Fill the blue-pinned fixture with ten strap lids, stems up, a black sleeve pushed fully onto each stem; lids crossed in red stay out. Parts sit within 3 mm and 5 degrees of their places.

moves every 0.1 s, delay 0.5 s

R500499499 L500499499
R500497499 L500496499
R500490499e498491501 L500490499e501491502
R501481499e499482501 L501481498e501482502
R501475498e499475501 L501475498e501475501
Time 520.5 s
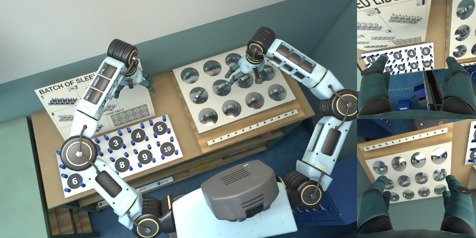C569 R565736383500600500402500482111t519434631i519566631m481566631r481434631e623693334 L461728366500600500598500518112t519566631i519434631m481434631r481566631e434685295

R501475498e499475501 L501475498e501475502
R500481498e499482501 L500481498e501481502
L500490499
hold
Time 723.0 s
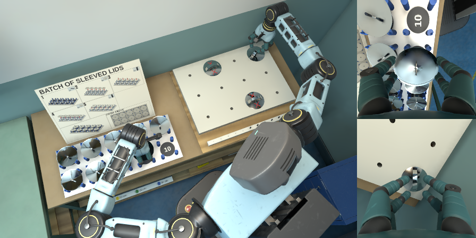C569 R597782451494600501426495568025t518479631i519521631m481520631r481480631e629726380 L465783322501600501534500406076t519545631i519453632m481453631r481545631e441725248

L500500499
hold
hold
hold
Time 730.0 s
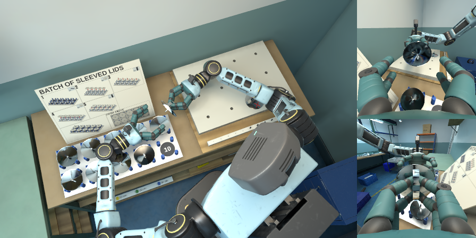C569 R492756360425506434434500575000t518495629i519505630m481503630r481493629e603762365 L478756348576503565565500424090t519553631i519447631m481448631r481552631e451748237

hold
hold
L502499499
R502500500
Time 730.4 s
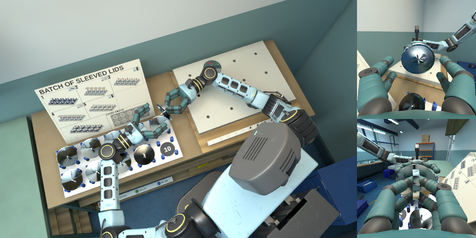C569 R490756359425500434434500575000t518495629i519505630m481503630r481493629e601763363 L478756349575500566566500425090t519553631i519447631m481448631r481552631e452749238

L502499500
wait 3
L510500504499498499500t499502500i500498500m500498500r500502500
L519500509498496498500
L525500514498496498500r500502500
L525499516
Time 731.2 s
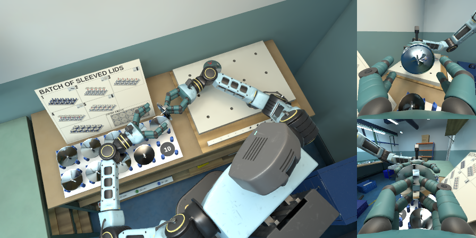C569 R491756359425500434434501575000t518495629i519505630m481503630r481493629e601763363 L479756349575500566566500425090t519553631i519447631m481448631r481552631e452749238

L517499512499498499500
L510499507
hold
hold
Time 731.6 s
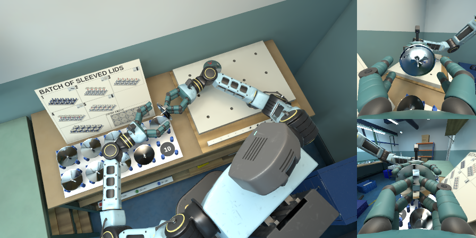C569 R491756359425500434434501575000t518495629i519505630m481503630r481493629e601763363 L483756352573500568568498427093t518555631i519446631m481446631r481554631e453751239

hold
Lt500494500i500504500m500505500r500495500
hold
Lt500494500m500505500r500495500
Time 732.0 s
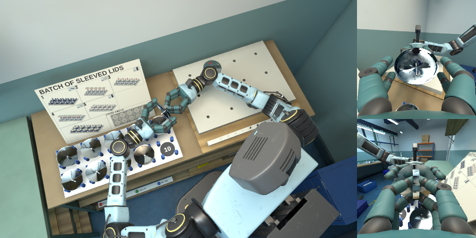C569 R491756359425500434434501575000t518495629i519505630m481503630r481493629e601763363 L487756355572500569569496428093t518555631i519446631m481446631r481554631e454752241

Rm500475483 Lt500494500i500504500m500505500r500495500
Lt500494500i500504500m500505500r500495500
Lt500499500i500504500m500501500r500495500
Li500504500r500499500
Lt500497500i500502500m500503500r500497500
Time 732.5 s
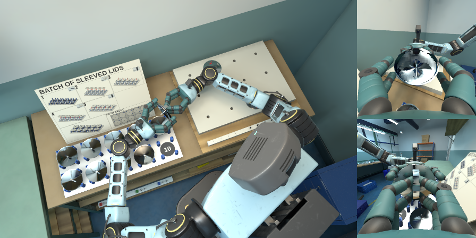C569 R491756359425500434434501575000t518495629i519505630m481503630r481493629e601763363 L487756355572500569569496428085t518550631i519448631m481450631r481551631e454752241

Lt500492501i500507501m500509501r500492501
Lt500489500i500512500m500515500r500485500
Lt500489500i500514500m500516500r500484500
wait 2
Rt500513493i500479487m500480488r500520489
Rt500504498i500493497m500493497r500507497
Rt500499500i500501500m500501500r500499500
Rt500497500i500503500m500503500r500497500
Rt500496500i500504500m500504500r500496500
Rt500487501i500514500m500516500r500486501
Rt501485501i500515500m500518500r500486501
Rt501491501i500512500m500512500r500492501
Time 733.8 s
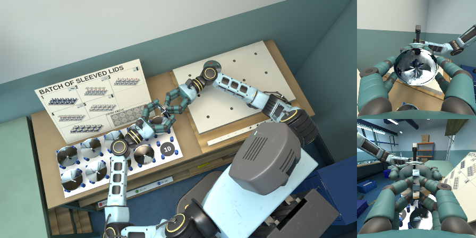C569 R490756359425500434434501575000t518494630i519506630m481504630r481492630e601763363 L487756355572500569569496428076t519545631i519453631m481453631r481546631e454752241

Rt500497500i500504500r500498500
Rm500500501r500501500
Ri500499500
R504499502i500499500 L499499498
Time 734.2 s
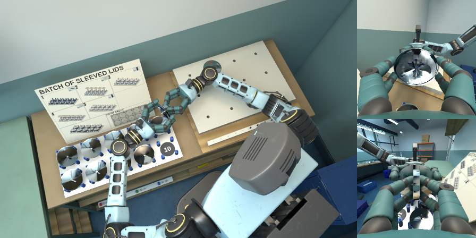C569 R491756359425500434434500575013t518485630i519514631m481513631r481484630e601763363 L487756355572500569569496428075t519545631i519453631m481453631r481546631e454752241

R508499505 L498499496
R515499511 L495499493
R521500515501500499500 L493500491500501502500
R528500518505502492500 L495503488495503509500
R533500519510503484500 L499507486490505517500
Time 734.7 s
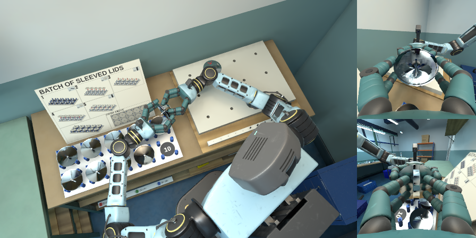C569 R491756359425500434434501575025t518479631i519521631m481521631r481479631e601763363 L487756355572500569569496428075t519545631i519453631m481453631r481546631e454752241

R538500520514505477500 L503510484486506524500e477465497
R541501520516505473500 L504512483484507528500e477461501
R543501521517506472500 L504513483483508530500
R543501521517505471500 L503514483482508531500
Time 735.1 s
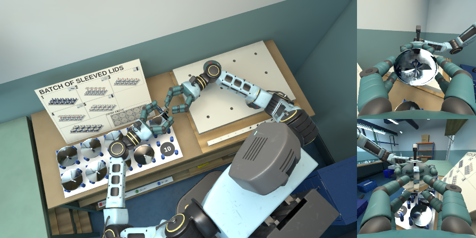C569 R496756363424503435435501576025t518479631i519521631m481521631r481479631e606762364 L485757353573502569569497427075t519545631i519453631m481453631r481546631e453751239

R543501521517506471500 L503514483482508531500
R543501521518506470500 L504514483482508531500
R543501521518506470500 L504514483482508531500
R543502520518505470500 L505514483481508531500
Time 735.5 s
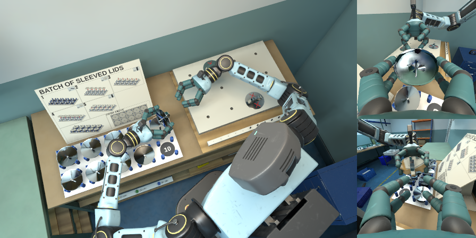C569 R509758370426533442440505580025t518479631i519521631m481521631r481479631e619750371 L486761348573533560563503422075t519545631i519453631m481453631r481546631e446739238

R542502521517506470500 L505514483482507531500
R542502521517506471500 L505514484482507531500
R542502520517506470500 L505514484482508531500e500483539
R541502520518506470500 L506515484482508531500
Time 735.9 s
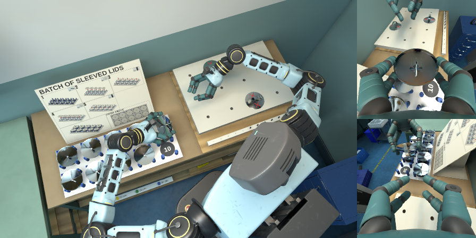C569 R522759378438565456448507585025t518479631i519521631m481521631r481479631e627736376 L487767342560566544554507416075t519545631i519453631m481453631r481546631e442731242

R541503520518506470500 L506516483482508531500
R539503519517505471500 L506517484483508530500
R534503516514504475500 L505523487486506524500
R526502512511503480500 L504528491491504516500
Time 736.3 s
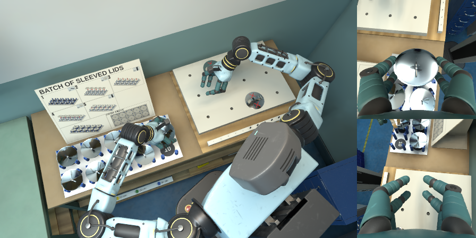C569 R536760385461588474456506589025t518479631i519521631m481521631r481479631e630728378 L488772337537590524544506411075t519545631i519453631m481453631r481546631e441726252

R516501507507502487500 L503524494495502508500
R507500502504501493500
hold
hold
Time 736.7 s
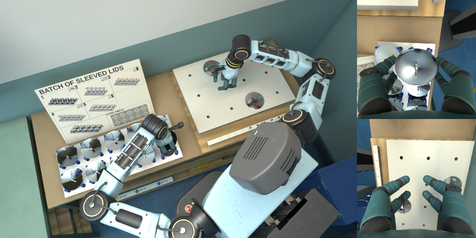C569 R549762392489599493463502593025t518479631i519521631m481521632r481479631e628725380 L489778332507600505535502407075t519545631i519453631m481453631r481546631e443722265

hold
hold
hold
hold
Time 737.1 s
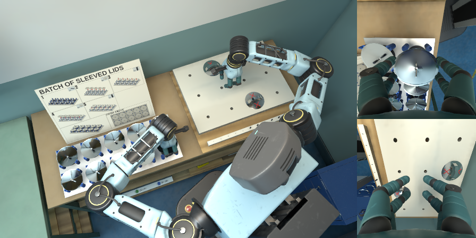C569 R553762394499600499465500594025t518479631i519521631m481521632r481479631e627725381 L490784331500600500534500406075t519545631i519453631m481453631r481546631e445724268

R500500498 L499500499
hold
hold
L499499498
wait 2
R500499498
L500504499
L501512499499500501500
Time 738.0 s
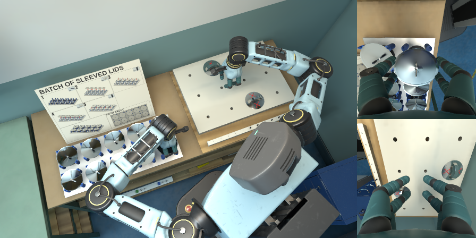C569 R553762394500600500465500594025t518479631i519521631m481521631r481479631e627726381 L490785331500600500534500406075t519545631i519453631m481453631r481546631e445724268

L501521499
L501527499499500501500
L501527498
L500522498e503506502
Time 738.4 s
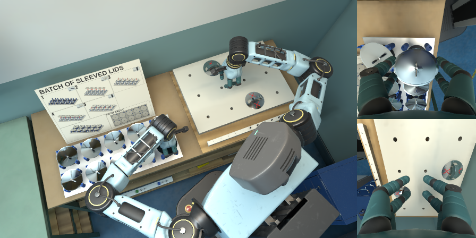C569 R553762394500600500465500594025t518479631i519521631m481521632r481479631e627726381 L489785330500600500534500406075t519545631i519453631m481453631r481546631e445724268

L500515498
hold
hold
hold
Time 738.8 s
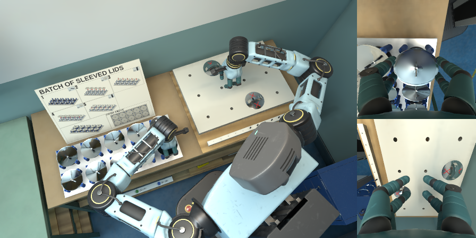C569 R553762394500600500465500594025t518479631i519521631m481521631r481479631e627726381 L490792331499600499534499406075t519545631i519453631m481453631r481546631e446728269

hold
Lt500493500i501510500m501511500r501489500
Lt500498500i500503500m500504500r500496500
Lt500501500i500499500m500499500r500501500
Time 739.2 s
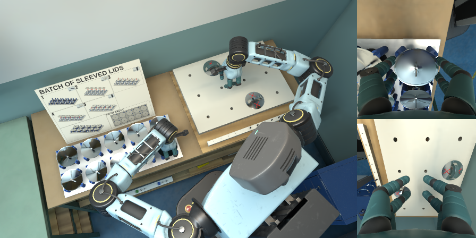C569 R553762394500600500465500594025t518479631i519521631m481521632r481479631e627725381 L489796330499600499534499406075t519545631i519453631m481453631r481546631e446728269

Lt500503500i500497500m500497500r500503500
Lt500505500i500496500m500495500r500505500
Lt500507500i500494500m500495500r500506500
Lt500505500i500496500m500497500r500504500
Lt500502500i500499500m500501500r500502500
L500498499i500501500m500501500
L500492499
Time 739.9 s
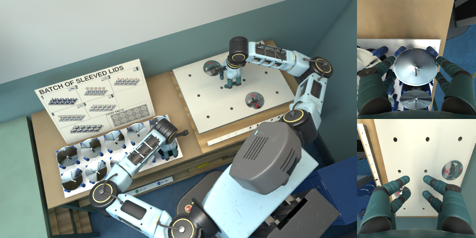C569 R553762394500600500465500594025t518479631i519521631m481521632r481479631e627725381 L489796330499600499534499406082t519548631i519450631m481449631r481549631e446728269

L500483499
L500472499
L500464499
L501465499
L500470499
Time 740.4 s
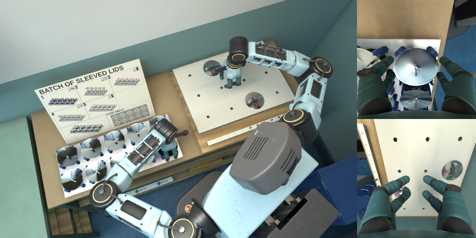C569 R553762394500600500465500594025t518479631i519521631m481521631r481479631e627725381 L489796330499600499534499406089t519552631i519447631m481447631r481552631e446728269

L500481498
hold
hold
L500498499
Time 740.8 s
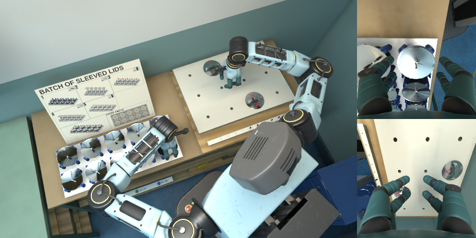C569 R553762394500600500465500594025t518479631i519521631m481521631r481479631e627725381 L490789330499600499534500406089t519552631i519448631m481447631r481552631e446726269

hold
hold
B499500497
B497498488
